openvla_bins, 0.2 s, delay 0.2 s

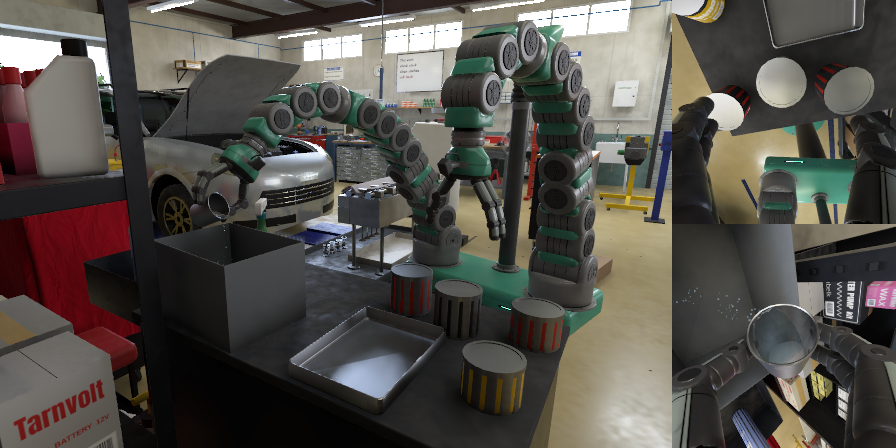R -261 -37 911, -48 84 -26, -56 -52 -64, 49, tips 0 -34 145, 12 33 147, -12 32 146. L 243 0 827, 1 97 25, -65 -18 74, 126, tips 0 75 145, 12 -74 147, -12 -74 147. Camera 424, 0 -97 -24

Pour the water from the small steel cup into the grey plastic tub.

130 125 125 135 111 152 69 128 128 128 128 128 128 128 128 128 128 128 128 128 128 128 255 128 128 128 128 128 128 128 128 128
